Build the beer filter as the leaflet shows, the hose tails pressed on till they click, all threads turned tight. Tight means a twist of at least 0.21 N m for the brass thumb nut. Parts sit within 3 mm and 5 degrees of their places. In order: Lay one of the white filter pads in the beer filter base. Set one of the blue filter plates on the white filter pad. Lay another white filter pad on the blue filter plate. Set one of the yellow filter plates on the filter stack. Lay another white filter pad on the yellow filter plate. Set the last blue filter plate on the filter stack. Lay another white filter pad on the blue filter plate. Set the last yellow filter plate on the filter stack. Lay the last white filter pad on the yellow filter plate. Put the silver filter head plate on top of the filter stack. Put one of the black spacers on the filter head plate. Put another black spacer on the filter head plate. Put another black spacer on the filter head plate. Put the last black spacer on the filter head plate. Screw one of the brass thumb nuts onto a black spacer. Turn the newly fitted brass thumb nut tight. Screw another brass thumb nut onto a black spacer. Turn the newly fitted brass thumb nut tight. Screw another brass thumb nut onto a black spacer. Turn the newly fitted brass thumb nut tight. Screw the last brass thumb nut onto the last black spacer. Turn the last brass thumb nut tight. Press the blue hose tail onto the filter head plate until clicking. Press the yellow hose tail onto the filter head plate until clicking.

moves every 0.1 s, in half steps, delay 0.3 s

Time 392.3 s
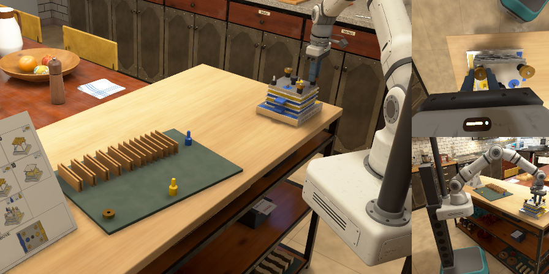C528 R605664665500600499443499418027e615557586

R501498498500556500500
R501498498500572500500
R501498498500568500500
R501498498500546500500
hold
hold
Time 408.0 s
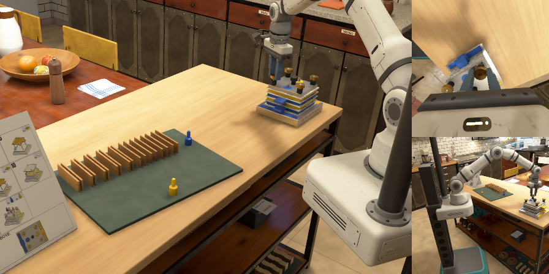C528 R569663660501600498464502593029e596560584

R500504500501620498500
R500504500501620498500
R500504500501622498500
R500504500502622497500
R500504500502620497500
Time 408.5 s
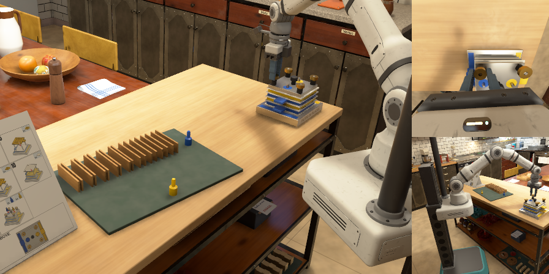C528 R569663660501600498562501579029e596560584

R500502500502620497500
R500502500503620499500
R500502500501620498500
R500502500501620498500
R500502500501620498500
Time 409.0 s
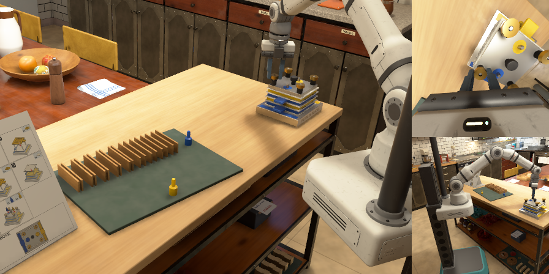C528 R569663660501600498599499487029e596560584

R500502500501620498500
R500502500501618498500
R500502500501618498500
R500502500501620498500
R500502500501620498500
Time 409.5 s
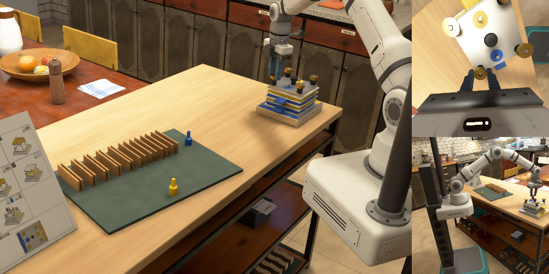C528 R569663660501600498539498408029e596560584

R500502500501620498500
R500502500502612497510
R500502500502574497506
R500502500501530498500
hold
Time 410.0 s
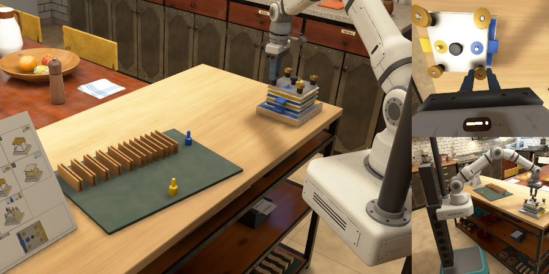C528 R569663660501600498441499419029e597560584

R500498500500498500500
R500500500500484500500
R500502500500464500500
R501502498500430500500
R501498498499400502500
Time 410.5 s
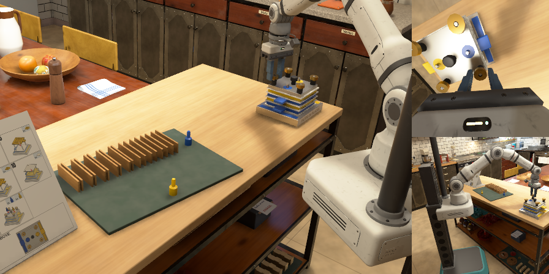C528 R569663660501600498418500442035e596560584

R500498500499384502500
R502500501499382502500
R500500500499382502500
R501500498499380502500
R500498500500380500500
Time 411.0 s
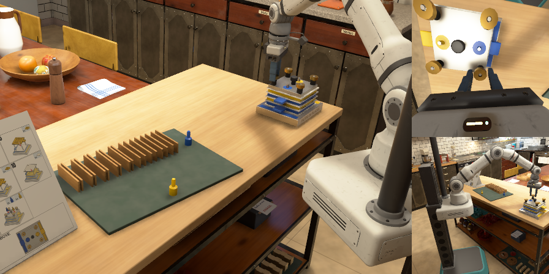C528 R569664660501600498469499405035e596560584

R500500500498380499500
R500500500498380499500
R501500498497380501500
R500498500499380502500
R500498500499380502500
